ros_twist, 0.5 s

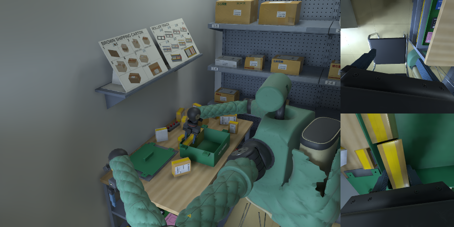R 670 -84 112, 16 3 -99, -97 -21 -16, 49. L 474 605 223, 0 0 -100, 0 -100 0, 110. Base. Camera -370 1120 1103, 64 -63 -44, -72 -69 -5

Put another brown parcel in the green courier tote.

right_twist: {linear: {x: 0.003, y: 0.000, z: -0.024}, angular: {x: 0.00, y: -0.01, z: 0.00}}
right_gripper: {position: 0.064}
left_twist: {linear: {x: 0.000, y: 0.000, z: 0.000}, angular: {x: 0.00, y: 0.00, z: 0.00}}
left_gripper: {position: 0.110}
cmd_vel: {linear: {x: 0.000, y: 0.000}, angular: {z: 0.000}}
